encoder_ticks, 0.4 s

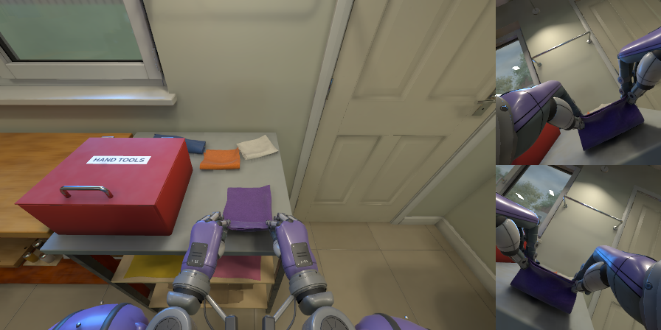R joints 31 44 -66 132 -63 -62 95, 405 -59 924, 74 23 -63, 64 0 76, 0, tips 14 40 126, 21 52 126, 3 50 127, -12 47 122. L joints 42 45 -79 132 -62 -71 98, 406 54 924, 75 -22 -63, -64 0 -77, 0, tips 12 -39 126, 18 -53 126, 3 -51 126, -13 -47 122. Torso joints 452. Base. Head 0 42. Camera 161 0 1344, 74 0 -67, 0 -100 0
2396,2553,1294,3552,1330,1339,3124,0,14,40,126,21,52,126,3,50,127,-12,47,122,2527,2564,1149,3547,1347,1238,3161,0,12,-39,126,18,-53,126,3,-51,126,-13,-47,122,452,0,0,2048,2047,2525

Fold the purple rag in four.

2408,2553,1303,3569,1379,1335,3095,0,18,66,116,20,36,120,5,41,122,-12,47,122,2537,2565,1160,3565,1394,1237,3136,0,17,-64,117,19,-37,121,4,-43,122,-13,-47,122,452,0,0,2048,2047,2525
